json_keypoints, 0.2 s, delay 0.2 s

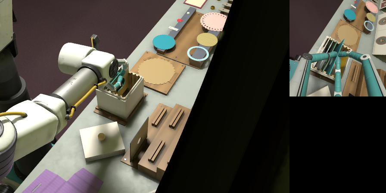R 348 153 145, 5 65 -76, 100 -9 -1, 0, tips 0 -7 199, 5 3 199, -4 3 199. Base. Camera 742 -569 978, -26 61 -75, 91 41 1
{"arm": {"points": [342.2, 75.2, 236.5, 337.9, 154.0, 145.5, 357.9, 152.2, 145.3], "thumb": [0.0, -7.1, 199.1], "index": [4.6, 3.0, 199.0], "middle": [-4.0, 3.1, 199.5]}, "base": [0.0, 0.0, 0.000]}

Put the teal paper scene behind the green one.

{"arm": {"points": [342.4, 74.4, 219.8, 337.7, 153.2, 128.8, 358.9, 151.4, 128.5], "thumb": [0.0, -8.2, 199.1], "index": [5.9, 4.2, 199.1], "middle": [-5.0, 3.1, 199.5]}}
